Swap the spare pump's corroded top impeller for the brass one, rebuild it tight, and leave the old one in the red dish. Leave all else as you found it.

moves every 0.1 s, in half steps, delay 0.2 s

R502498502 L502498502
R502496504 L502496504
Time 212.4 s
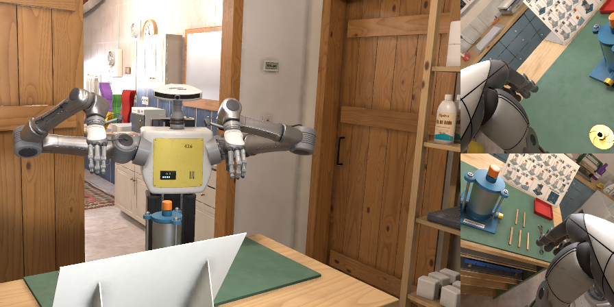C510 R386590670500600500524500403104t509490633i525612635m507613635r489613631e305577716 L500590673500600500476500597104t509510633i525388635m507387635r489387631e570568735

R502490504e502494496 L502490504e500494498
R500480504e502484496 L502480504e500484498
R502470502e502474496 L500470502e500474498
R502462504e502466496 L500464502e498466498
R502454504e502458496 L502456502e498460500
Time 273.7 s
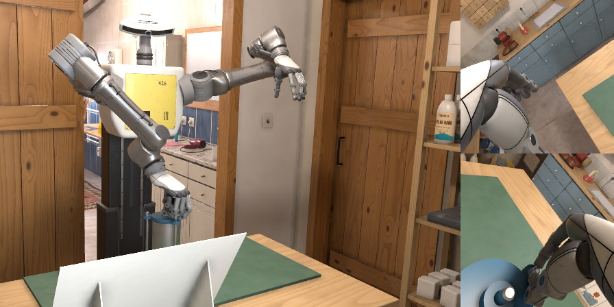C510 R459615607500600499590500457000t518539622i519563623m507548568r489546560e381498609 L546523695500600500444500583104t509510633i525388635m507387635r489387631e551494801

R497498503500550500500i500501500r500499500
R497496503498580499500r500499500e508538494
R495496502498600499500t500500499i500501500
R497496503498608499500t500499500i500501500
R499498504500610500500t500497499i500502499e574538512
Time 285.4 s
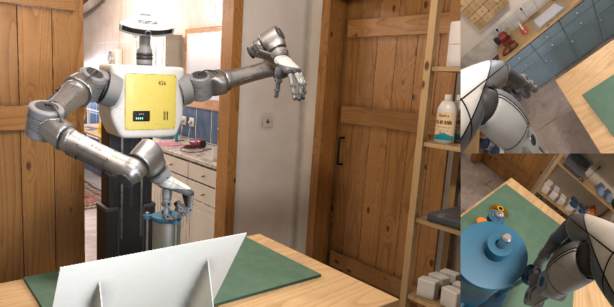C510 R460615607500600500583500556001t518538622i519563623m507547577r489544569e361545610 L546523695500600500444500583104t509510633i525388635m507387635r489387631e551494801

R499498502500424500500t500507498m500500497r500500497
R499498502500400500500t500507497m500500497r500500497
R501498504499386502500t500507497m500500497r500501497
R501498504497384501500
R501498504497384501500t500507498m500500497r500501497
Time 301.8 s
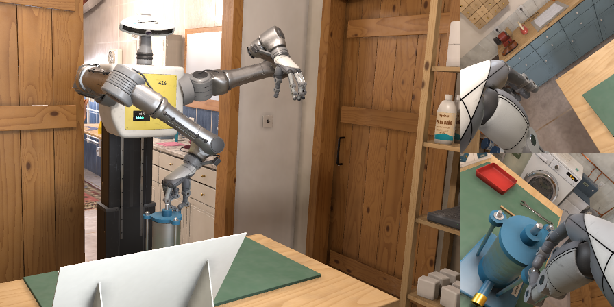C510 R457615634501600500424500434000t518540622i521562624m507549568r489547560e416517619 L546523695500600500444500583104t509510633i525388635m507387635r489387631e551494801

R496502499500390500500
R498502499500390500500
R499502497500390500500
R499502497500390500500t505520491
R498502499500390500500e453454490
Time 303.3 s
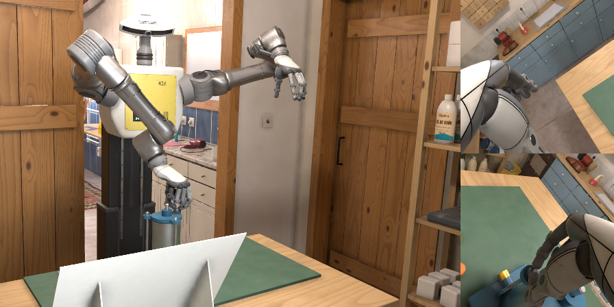C510 R457615633500600499590500457000t518540622i521562624m507549568r489547560e393494613 L547523695500600500444500583104t509510633i525388635m507387635r489387631e551495801

R497500501t505517493i501484492
R497502501501514498500t502507497i500493497
R496502501501532498500t500499500i501500500
R495504502500560500500i501501500
R497504503502588501500t500499500i501501500e547544506
R497504503500604500500t500499500i500501500
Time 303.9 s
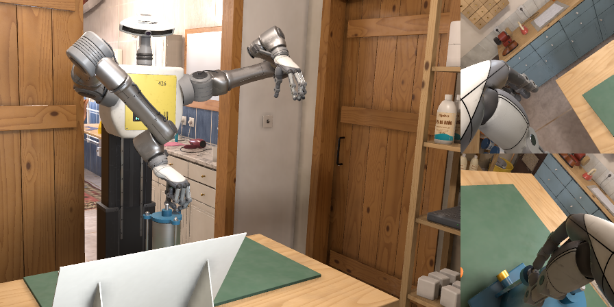C510 R457615633501600500585499448000t518539622i520562624m507549568r489547560e393496612 L546523695500600500444500583104t509510633i525388635m507387635r489387631e551495801

R497500503500610500500t500498500i500502500
R496500505499610502500t500497500i500504500
R496500505499610502500t500497500i500504500
R498500506499610502500i500502500e550552520
R499500504499610502500i499500500m500499505r500498504
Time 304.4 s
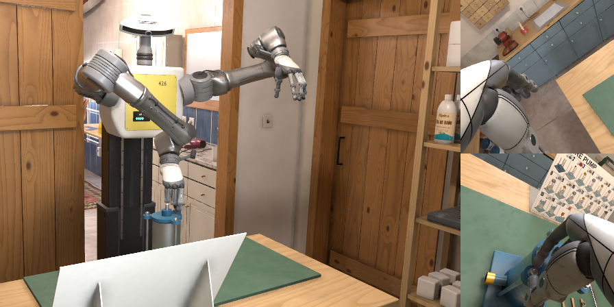C510 R457615633501600501514501401005t517536622i521566624m507549568r489547560e405508614 L547523695500600500444500583104t509510633i525388635m507387635r489387631e551495801

R499500504499608502500i498500500m500499506r500499505
R499500502500610500500i498500500m500500506r500499506
R499500502500610500500m500500506r500499506
R497500501500608500500i499500500m500499506r500499505e506540506
R497500501500608500500r500498504e499528502
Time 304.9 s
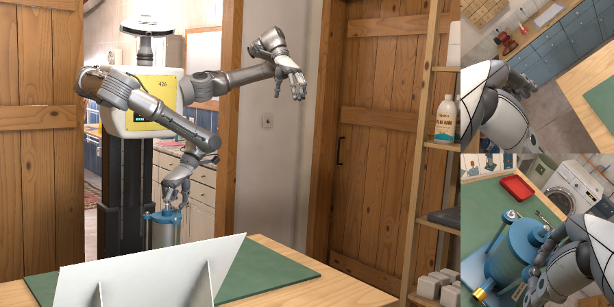C510 R457615634500600500425500434008t517534622i519568624m507548573r489546565e413522618 L547523695500600500444500583104t509510633i525388635m507387635r489387631e551495801

R500498500500608500500m500500502r500499503
R498500499501608498500m500500501
R499498497501608498500
R496500499501608498500
R496500499501608498500
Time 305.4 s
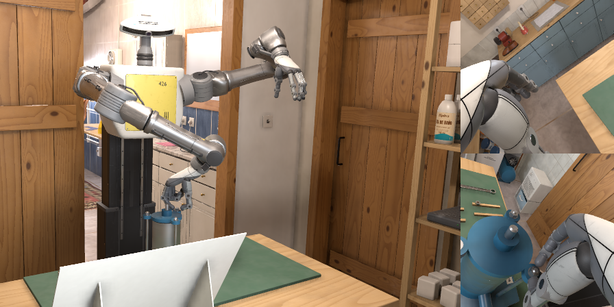C510 R458615634500600499403500525008t517534622i518568624m507547579r489544571e409531617 L547523695500600500444500583104t509510633i525388635m507387635r489387631e551495801

R496498499501610498500
R499496497501610498500
R497496497501608496500
R496496499501608496500
R494496498501610496500
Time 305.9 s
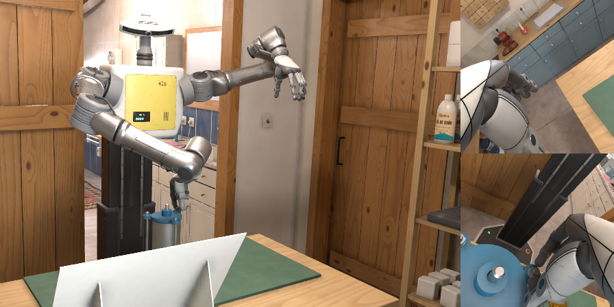C510 R458615634499600499467501594008t517534622i518568624m507547580r489544571e391539611 L546523695500600500444500583104t509510633i525388635m507387635r489387631e551495801

R494498498501610496500
R494500498499608496500
R492502497499606497500
R494502500501574496500
R496500501502532494500t500497501
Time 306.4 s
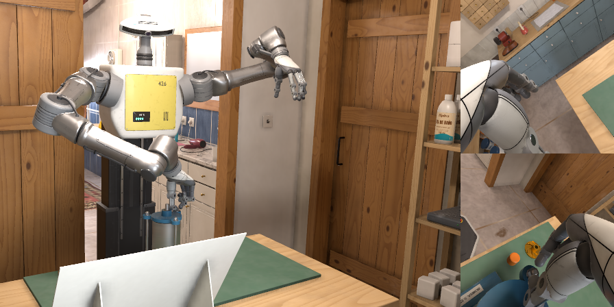C510 R458615633499600499560501580005t517536622i518568624m507547580r489544571e366539608 L547523695500600500444500583104t509510633i525388635m507387635r489387631e551495801

hold
R497498501t500500501
Rt500501500
hold
R497498503
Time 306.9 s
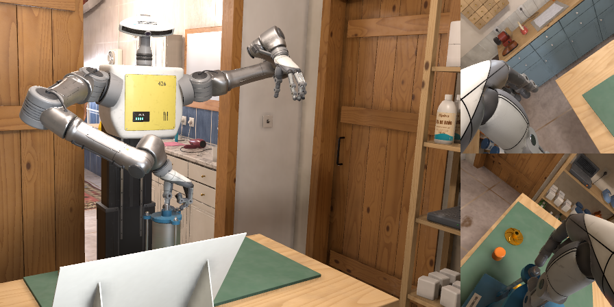C510 R458615633500600500583500556008t517533623i518568624m507547580r489544571e359535608 L546523694500600500444500583104t509510633i525388635m507387635r489387631e551495801

R497498503
hold
hold
Rt500502500i500499500
Rt501505500i501495500
Rt501505500
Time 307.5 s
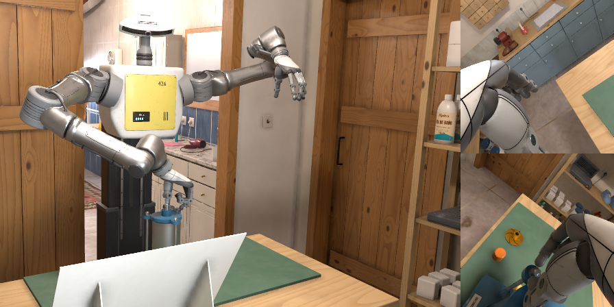C510 R458615633500600500582500557007t517534623i518568624m507547580r489544571e359535608 L546523695500600500444500583104t509510633i525388635m507387635r489387631e551495801

Rt501506500i500495500
Rt500502499i500498499
Rt500505498i500495497m500500499r500500499
Rt501508497i502492496m500500496r500500497
Rt501510497i502491496
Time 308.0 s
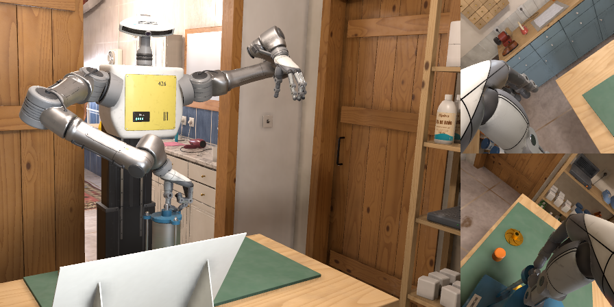C510 R458615633500600500582500557002t517537623i519564625m507547580r489544571e359535608 L546523695500600500444500583104t509510633i525388635m507387635r489387631e551495801

Rt501510496m500500497r500500497
R497498501500482500500t501509496m500500497r500500497
R497498501500458500500t501509497m500500497r500500497
R499500502500428500500t501509497i501491496m500500497r500500497
R501500503500402500500t501508497m500500497r500501497
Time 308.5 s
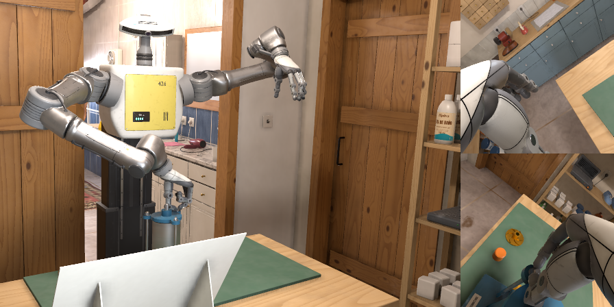C510 R458615633500600500580500560000t518539622i519563624m507547575r489544567e360536608 L546523695500600500444500583104t509510633i525388635m507387635r489387631e551495801

R501500503499386502500
R501500504499384502500t500509497m500500497r500501497
R501498504499384502500
R499498504499384502500
R498498506497382501500t500508497m500501498r500501498
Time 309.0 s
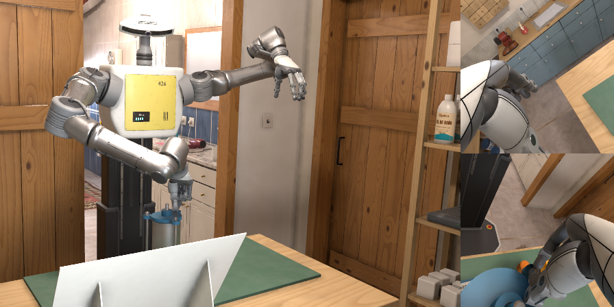C510 R458615633501600500517500599000t518539622i519563624m507547571r489545563e379541609 L546523694500600500444500583104t509510633i525388635m507387635r489387631e551495801

R498498506497384501500t500509497
R497498503497384501500
R497498503497384501500t500509497r500501500
R497498503496382501500t500509497
R495498502496382501500t500509497
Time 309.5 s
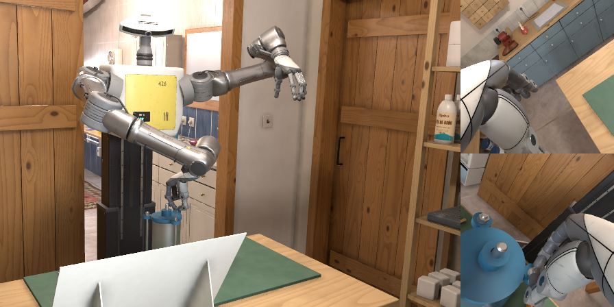C510 R458615634501600501424500565000t518539622i519563623m507548568r489546560e403536615 L547523695500600500444500583104t509510633i525388635m507387635r489387631e551495801

R495498502496384501500t500508497
R496500501497384501500t500508497
R496500501497384501500t500508497
R496498501497382501500t500508498
R496498501498384499500t500508498
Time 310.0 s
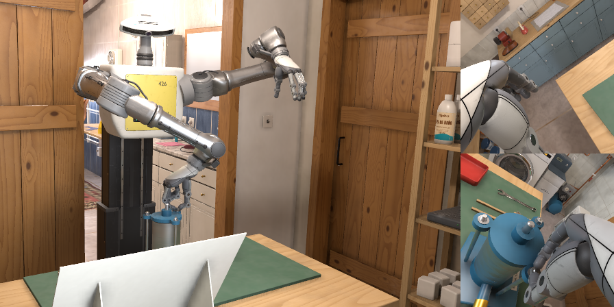C510 R458615634501600501410501457000t518539622i519563623m507548568r489547560e413525618 L547523695500600500444500583104t509510633i525388635m507387635r489387631e551495801

R496498501498384499500t500508498
R496500499499384497500t500508497
R496500499501382498500t500508497e462440489
R498498499500384500500t500508497
R498498499500384500500t500508498
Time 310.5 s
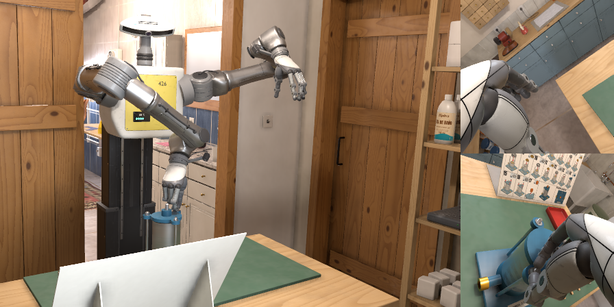C510 R457615634500600500492500400000t518539622i519563623m507548568r489547560e409511616 L547523695500600500444500583104t509510633i525388635m507387635r489387631e551495801

R498498499501384498500t500508498
R497498501503384499500t500508498e424462482
R496498501503420499500t500509497
R496498501501466496500t500509497
R497500503501492496500t500508497
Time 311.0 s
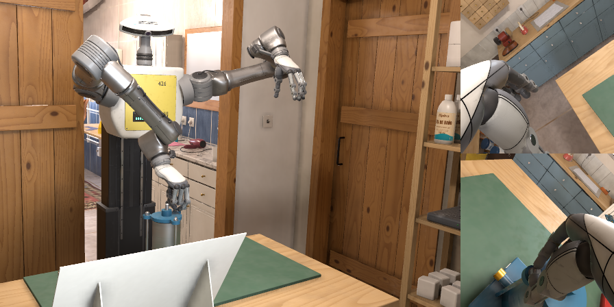C510 R457615633499600499576500435001t518539622i519563623m507548568r489547560e395497613 L546523695500600500444500583104t509510633i525388635m507387635r489387631e551495801

R497500503t500508497
Rt500507498i501493497
R495500502502514501500t500503499i501497499
R495500502500530500500t500499500i501500500
R497500503500558500500i500501500
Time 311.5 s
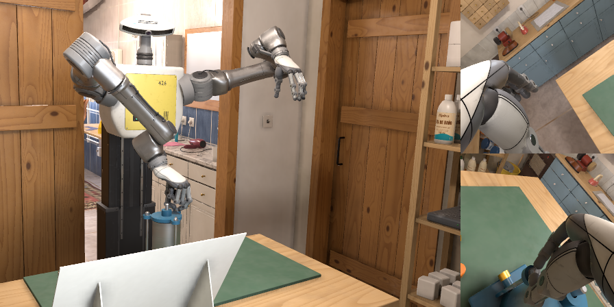C510 R457615633500600499590500457001t518539622i519563623m507548568r489547560e391496612 L547523695500600500444500583104t509510633i525388635m507387635r489387631e551494801

R497500503500588500500t500499500
R497500503500604500500t500499500i499501500e558554510
R497500503498608499500t500498500i500502500
R497500503497610501500t500497500i500502499
R499500504499610502500
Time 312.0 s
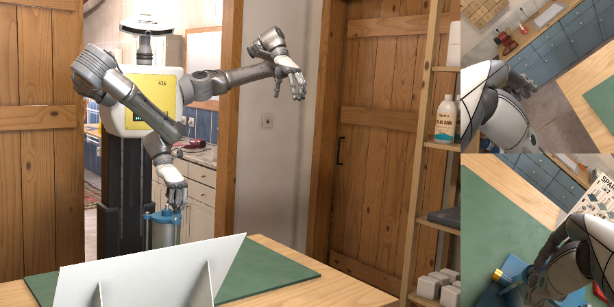C510 R457615633500600501551501414004t517537622i519566624m507548568r489547560e398505612 L546523695500600500444500583104t509510633i525388635m507387635r489387631e551494801

R499500504500610500500m500499503r500499503
R499498504500610500500m500499506r500498506
R499498504499608502500m500500506r500497507
R499500502499608502500m500500507r500498507e528544516
R499500502499608502500m500500506r500499505e524528515
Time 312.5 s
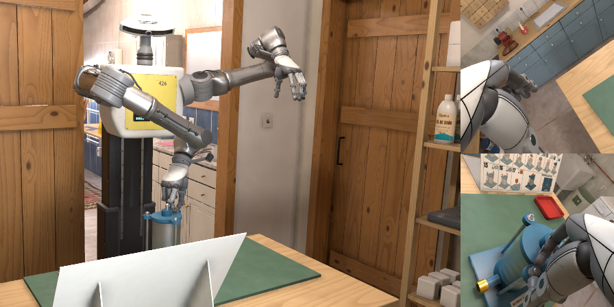C510 R457615634501600500456501410007t517534622i519568623m507547571r489545563e409520616 L547523695500600500444500583104t509510633i525388635m507387635r489387631e551495801

R500498500500610500500m500500505
R500498500500610500500
R498500499500608500500r500500501
R498500499501608498500m500500501
R498500499501608498500
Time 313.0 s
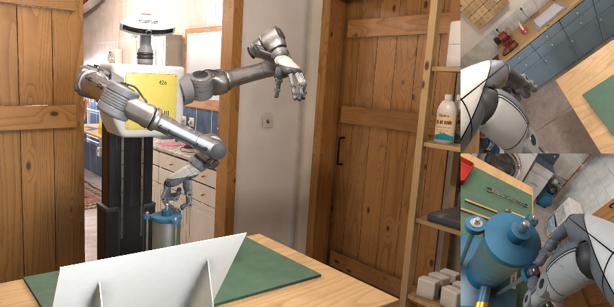C510 R458615634500600500401500486007t517534622i519568623m507547579r489543571e411530618 L547523695500600500444500583104t509510633i525388635m507387635r489387631e551494801

R499500497501610498500
R497500497501610498500
R497498497501608498500
R497496497501608498500
R497496497501610498500
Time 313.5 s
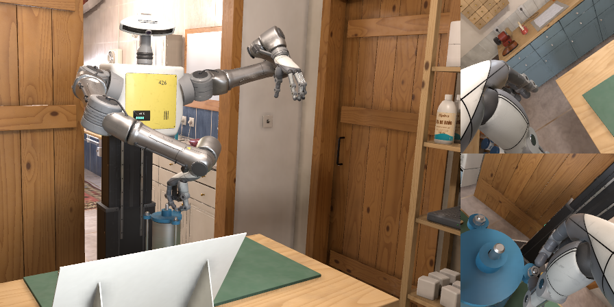C510 R458615634500600500433500575007t517534622i519568623m507547580r489543571e399540614 L547523695500600500444500583104t509510633i525388635m507387635r489387631e551494801

R496496499501610498500
R494496498501610498500
R494498498499608497500
R496500499499610496500
R494502498499608496500
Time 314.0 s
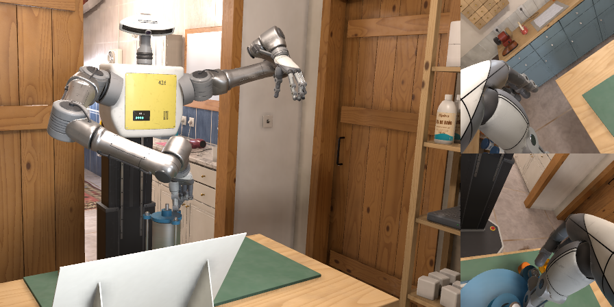C510 R458615633498600500525501597007t517534622i519568623m507547580r489543571e374544610 L546523695500600500444500583104t509510633i525388635m507387635r489387631e550494802

R494502498501574496500t500498501
R496498501502532494500
Rt500499500
Ri499500501
R499498502
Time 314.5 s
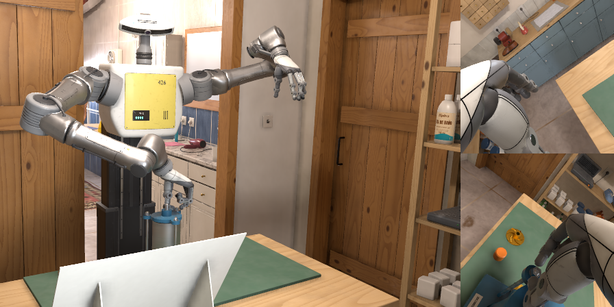C510 R458615633499600500582501557007t517534622i519568623m507547580r489543571e358540609 L546523695500600500444500583104t509510633i525388635m507387635r489387631e551494801

hold
Rt500503500i500497500
R497498501t501505500i501494500
R498500499
Rt501505500i501494500
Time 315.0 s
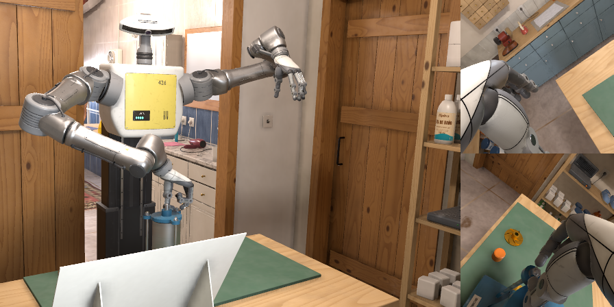C510 R458615633500600500583500556007t517534622i518568624m507547580r489543571e357540609 L546523695500600500444500583104t509510633i525388635m507387635r489387631e551494801

Rt500501500i500498499
Rt500504498i500495497m500500499r500500498
Rt500508497i501492495m500500496r500500497
Rt501509497i502491496r500500497
R497498501500492500500t501509497m500500497r500500497
R497498501500470500500t501508497m500500497r500500497
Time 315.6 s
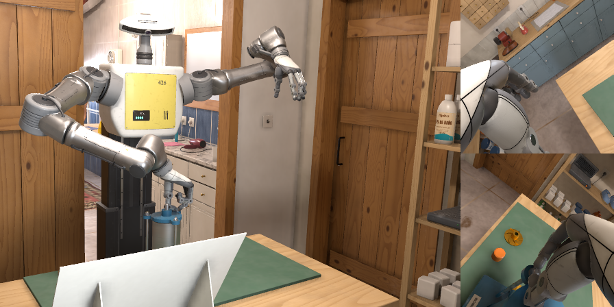C510 R458615633500600500583500556001t518538622i519563624m507547579r489543570e357540609 L546523695500600500444500583104t509510633i525388635m507387635r489387631e551494801

R497498501500442500500t500508498m500500497r500500497
R499498502500412500500t500507498i501491496m500500497r500500497
R501500503499394502500t500507498m500500497r500501497
R501500503499386502500
R499498504498384499500t501507498m500500497r500501497
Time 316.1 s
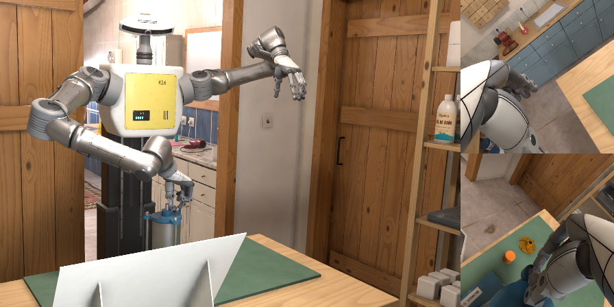C510 R458615633500600500555500583000t518539622i519563624m507547573r489543565e365544610 L546523695500600500444500583104t509510633i525388635m507387635r489387631e551494801

R499498504497384501500
R499498504497384501500t501507498m500500497r500501498
R499498504497384503500
R499498504497382503500t501508497m500501498r500502499
R497498503497382501500
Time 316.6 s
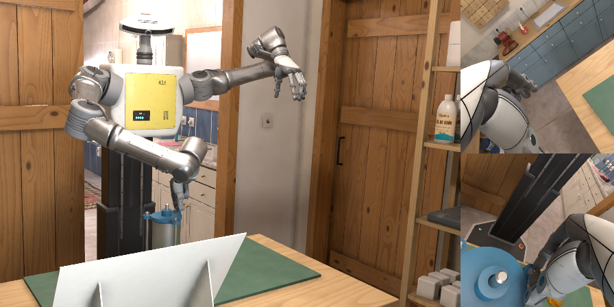C510 R458615634501600501457500590000t518538622i519563624m507547569r489545561e391543612 L546523695500600500444500583104t509510633i525388635m507387635r489387631e551494801

R497498501497384501500e576442520
R497498501496384501500
R497498501496384501500
R496498501497384501500t500507498
R496500501498382499500
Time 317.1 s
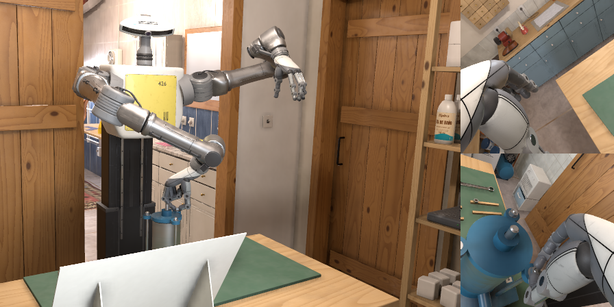C510 R458615634501600501400501507001t518539622i519563624m507548568r489547560e410531617 L546523695500600500444500583104t509510633i525388635m507387635r489387631e551495801

R496500501498382499500
R496498499498384499500
R498498499498384499500
R498498499500384500500
R498498499500384500500
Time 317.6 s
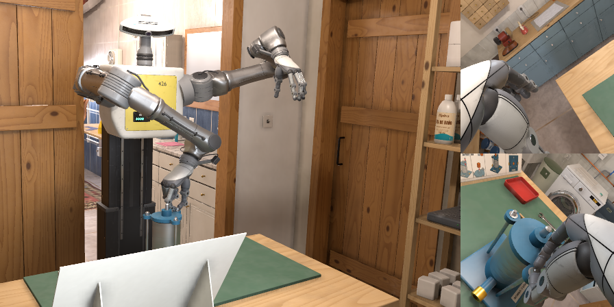C510 R457615634500600500444500417001t518539622i519563624m507548568r489547560e413517618 L546523695500600500444500583104t509510633i525388635m507387635r489387631e551495801

R496498499501384498500
R498498499501384498500
R498498499501386498500
R498498499501386498500
R496498499501402498500t500508497
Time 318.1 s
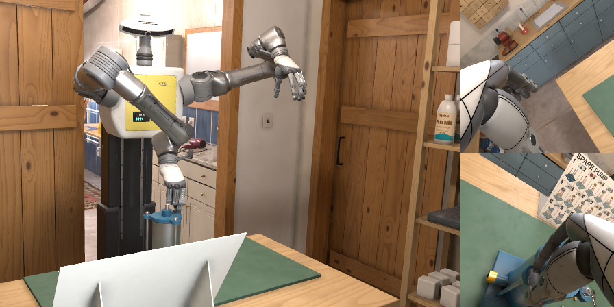C510 R457615633499600500544500410001t518538622i519562624m507548568r489547560e402503614 L546523695500600500444500583104t509510633i525388635m507387635r489387631e551495801

R496498501501444498500t500508497
Rt500508497e483500494
Rt500508498
Rt500508498
R496500501502506501500t500505499i501495498
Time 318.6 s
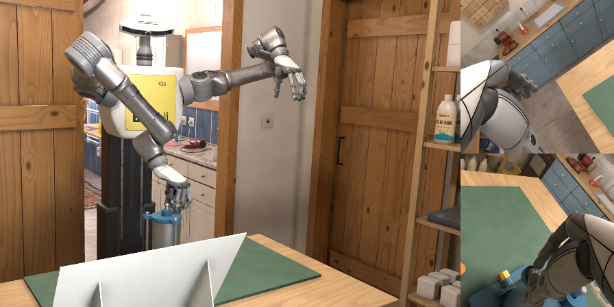C510 R458615633500600499590500457001t518538622i519562624m507548568r489547560e391496612 L547523695500600500444500583104t509510633i525388635m507387635r489387631e551495801

R497500501500520500500t500501500i500499500
R497500501500544500500t500499500i500500499
R497500503501576498500i500501500e532540501
R497500503500598500500t500499499
R497500503500608500500t500499499i500501500
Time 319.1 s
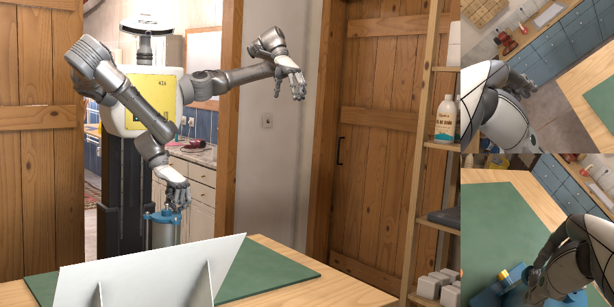C510 R457615633500600500582500443002t517537622i519563624m507548568r489547560e392499612 L546523695500600500444500583104t509510633i525388635m507387635r489387631e551494801

R497500503499610502500t500497499i500502499
R497500503497610501500i500503499
R499500504497610501500e558556521
R498500506499610502500m500499505r500498504 Le503504492
R499500504500608500500t500500501m500498508r500499505
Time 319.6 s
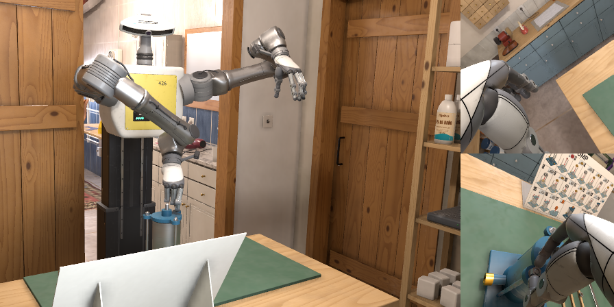C510 R457615633501600501504501400007t517534621i519566623m507548568r489547560e405512614 L547523695500600500444500583104t509510633i525388635m507387635r489387631e551494801

R497500503500610500500m499499509r500499506e521552512
R497496501499610502500m499500507r500499506e528530516
R499500502501608503500r500499505e516526510
R502498501500610500500r500498504
R500500500500610500500m500500502
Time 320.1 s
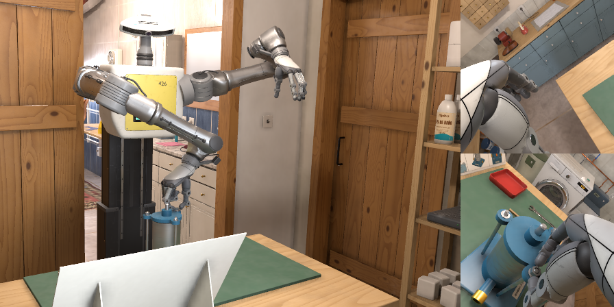C510 R457615634500600500419500441007t517534622i519568623m507547577r489545567e412524618 L547523695500600500444500583104t509510633i525388635m507387635r489387631e551494801

R498498499500608500500
R498500499501608498500r500500501
R498500499501610498500
R499498497501610498500
R499498497501610498500
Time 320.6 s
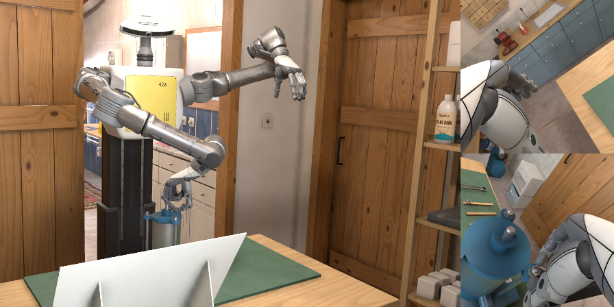C510 R458615634500600499406500534007t517534622i519568623m507547580r489543571e407534616 L547523695500600500444500583104t509510633i525388635m507387635r489387631e551495801

R496496499501610498500
R496496499501610498500e406532484
R497496497501610498500
R495496496501610496500
R494498498501610496500
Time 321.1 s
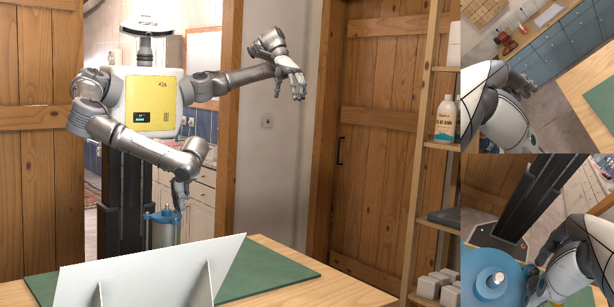C510 R459615634499600499476501597007t517534622i519568623m507547580r489543571e388542611 L547523695500600500444500583104t509510633i525388635m507387635r489387631e551495801

R494498498501610496500
R496502499501610498500
R494502498501594496500
R494500500502552494500t500498500
R496498501501518496500t500499500
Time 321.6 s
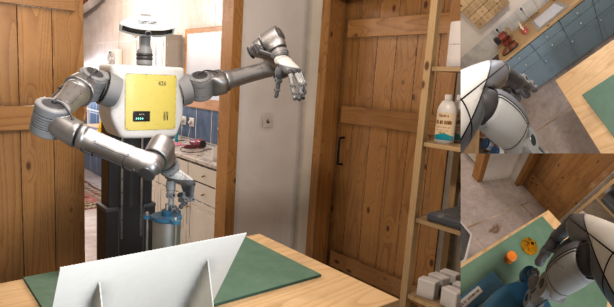C510 R458615633498600499567502574006t517535622i519568623m507547580r489543571e363542609 L546523695500600500444500583104t509510633i525388635m507387635r489387631e550494801

hold
hold
R499498502t501502500i500498500
R497498501t501504500i500496500
hold
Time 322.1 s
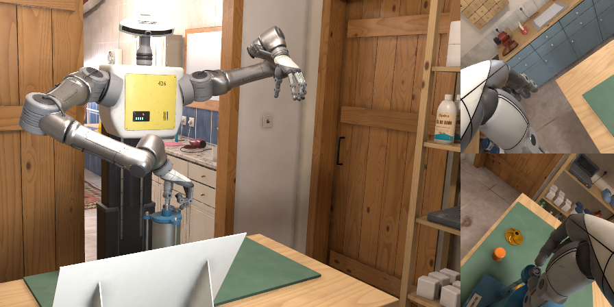C510 R458615633500600500583500556008t517533622i519568623m507547580r489543571e358540609 L546523694500600500444500583104t509510633i525388635m507387635r489387631e551494801

Rt501504500i500496500
Rt500499500i500496500
Rt500501500i500499500
Rt500504499i500497498m500500499r500500499
Rt501508498i501494497m500500497r500500497
R497498501500492500500t501509497i502492496m500500496
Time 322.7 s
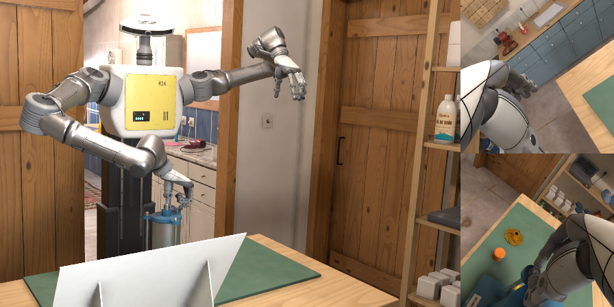C510 R458615633500600500583500556003t517536622i519564624m507547580r489543571e358540609 L546523695500600500444500583104t509510633i525388635m507387635r489387631e551494801

R497498501500470500500t500508497i501493497r500500497
R499500502500442500500t500508497i501492496m500500497r500500497
R499500502500412500500t500508498m500500497r500500497
R499498502500394500500t500508498m500500497r500500497
R501498504500386500500t500507498m500500497r500500497
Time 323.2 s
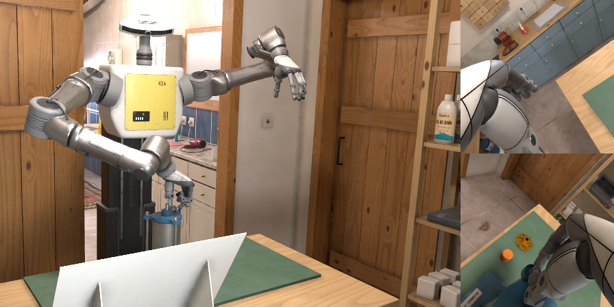C510 R458615633500600500563500578000t518539622i519563623m507547575r489543567e361543609 L546523695500600500444500583104t509510633i525388635m507387635r489387631e551494801

R501498504499384502500t500507497m500500497r500501497
R499498504497382501500t500508497i501492497m500500497r500501497
R499498504497382501500
R497498503497384503500t500508498m500501498r500501498
R497498503497384503500t500507498m500501498
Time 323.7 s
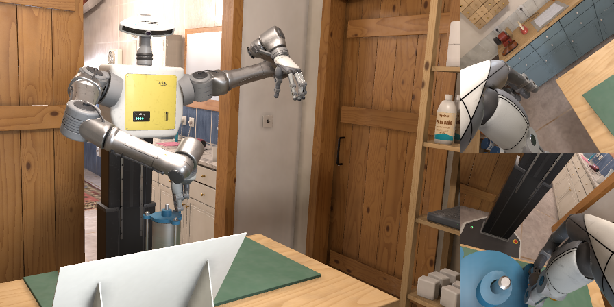C510 R458615633502600501466500594000t518539622i519563623m507547570r489544562e386544611 L547523694500600500444500583104t509510633i525388635m507387635r489387631e551494801

R497498503497384501500t500508498r500501499
R497498503497384501500t500508497m500501499r499502499e573446522
R495498502496384501500t500508497e567432520
R496498501496382501500t500508497
R496498501497384501500t500507497
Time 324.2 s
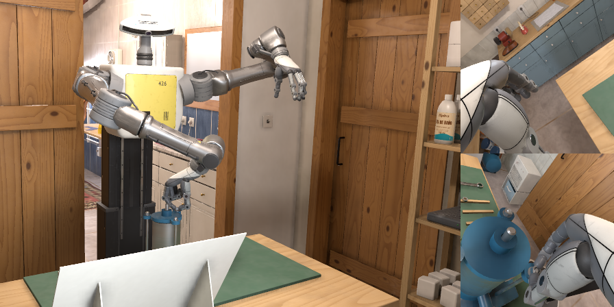C510 R458615634501600501402501518001t518539622i519564623m507548568r489546560e407535616 L546523695500600500444500583104t509510633i525388635m507387635r489387631e551494801

R496498501497384501500t500507497
R494498498498384499500t500507498
R496498499498382499500t500507498
R496500499498384499500t500507498
R496500499500384500500t500507497e466454484
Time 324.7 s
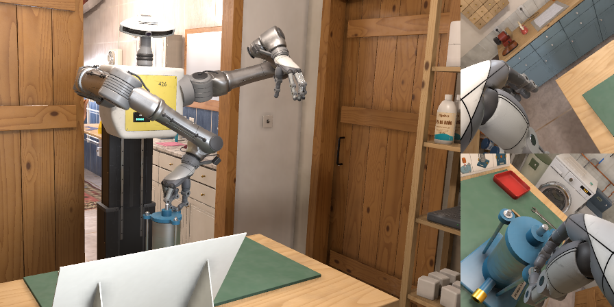C510 R457615634500600501435500424001t518539622i519563623m507549568r488547560e414520618 L547523695500600500444500583104t509510633i525388635m507387635r489387631e551495801

R496498499500384500500t500507497
R497498497501384498500t500507498
R499500497501384498500t500508498
R498498499501386498500t500508498e437448486
R498498499501386498500t500508497
